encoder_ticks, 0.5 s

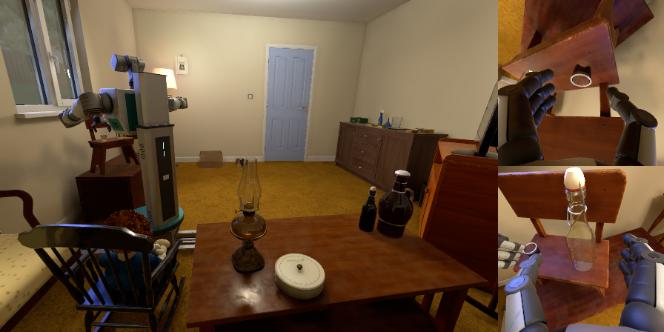R joints 94 65 -99 100 -121 25 -54, 701 -307 461, 83 31 -46, 35 -94 0, 120, tips 0 -70 145, 23 68 147, 0 68 146, -23 68 146. L joints 72 2 -71 78 50 -81 -40, 713 -89 401, 40 -25 -88, 37 93 -9, 80, tips 0 49 145, 23 -48 147, 0 -48 147, -23 -48 147. Torso joints 542. Base. Camera -1352 925 652, 48 -83 -28, -86 -51 2
3114,2789,918,3190,670,2333,1432,120,0,-70,145,23,68,147,0,68,146,-23,68,146,2866,2067,1237,2938,2620,1126,1592,80,0,49,145,23,-48,147,0,-48,147,-23,-48,147,542,0,0,2048

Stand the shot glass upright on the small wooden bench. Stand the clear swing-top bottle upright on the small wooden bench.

3160,2887,930,3306,712,2388,1404,120,0,-70,144,23,68,147,0,68,146,-23,68,146,2872,2167,1290,3206,2659,974,1697,80,0,49,145,23,-48,147,0,-48,147,-23,-48,147,544,0,0,2048
